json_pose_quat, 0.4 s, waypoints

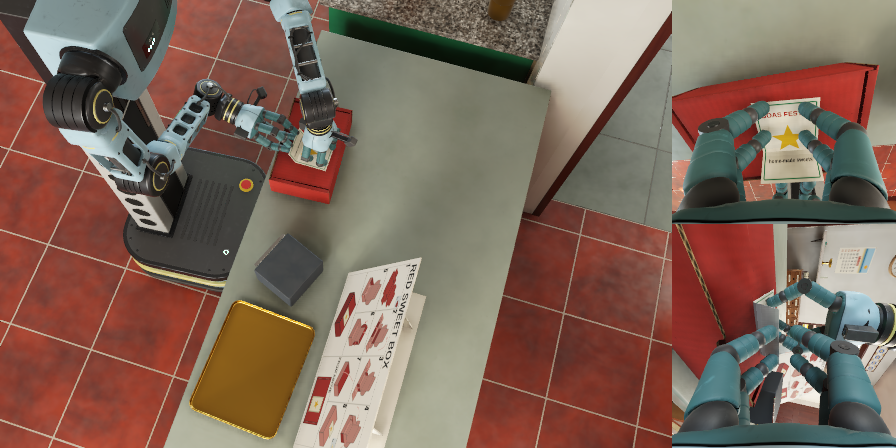R 362 -5 110, 96 -19 -21, 21 0 98, 12, tips 18 -14 131, 19 14 131, -19 15 131, -19 -14 131. L 441 -5 85, 2 1 -100, -19 -98 -1, 29, tips 18 22 131, 19 -23 131, -19 -22 131, -19 25 131. Base. Camera 657 -760 1685, -8 34 -94, 97 23 0
{"right": {"position": [0.362, -0.005, 0.110], "rotation": [0.494, 0.590, 0.504, 0.392], "gripper": 0.012, "thumb": [0.018, -0.014, 0.131], "index": [0.019, 0.014, 0.131], "middle": [-0.019, 0.015, 0.131], "ring": [-0.019, -0.014, 0.131]}, "left": {"position": [0.441, -0.005, 0.085], "rotation": [0.004, -0.995, 0.096, -0.008], "gripper": 0.029, "thumb": [0.018, 0.022, 0.131], "index": [0.019, -0.023, 0.131], "middle": [-0.019, -0.022, 0.131], "ring": [-0.019, 0.025, 0.131]}, "base": [0.000, 0.000, 0.000]}

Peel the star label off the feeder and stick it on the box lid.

{"right": {"position": [0.350, -0.004, 0.111], "rotation": [0.493, 0.591, 0.505, 0.391], "gripper": 0.013, "thumb": [0.018, -0.015, 0.131], "ring": [-0.019, -0.015, 0.132]}, "left": {"position": [0.441, -0.004, 0.076], "rotation": [0.000, -0.995, 0.098, 0.001], "gripper": 0.032, "thumb": [0.018, 0.024, 0.132], "index": [0.019, -0.024, 0.133], "middle": [-0.019, -0.023, 0.131], "ring": [-0.019, 0.025, 0.132]}}
